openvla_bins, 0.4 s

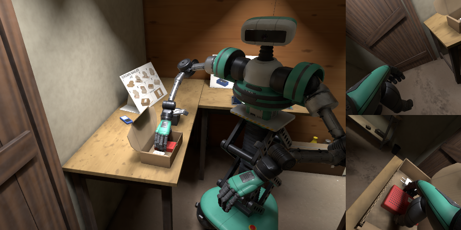R -36 167 1295, 1 91 42, -29 41 -87, 61, tips 15 10 125, 21 87 125, 4 87 125, -12 87 122, -28 103 103. L 203 289 779, -8 89 44, 99 2 14, 59, tips 15 -10 124, 21 -84 125, 4 -84 125, -13 -84 122, -28 -86 109. Base. Camera 1572, -1 -89 -46

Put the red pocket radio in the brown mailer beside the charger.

128 128 127 128 128 128 175 128 114 129 128 137 128 128 133 128 128 132 128 128 128 128 128 128 128 128 128 128 157 128 128 128 128 128 128 128 128 128 128 128 128 128 128 128 128 128 128
